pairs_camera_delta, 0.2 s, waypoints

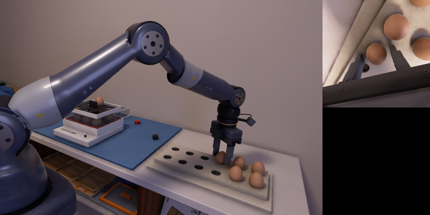R 215 176 742, -6 96 28, 38 28 -88, 56. Base. Camera 426, 6 -95 -29

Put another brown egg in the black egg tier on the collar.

position x=+0 y=+7 z=+2 rotation rx=+0.5 ry=+0.1 rz=+0.0 | base forward=+0 left=+0 turn_left=+0.0
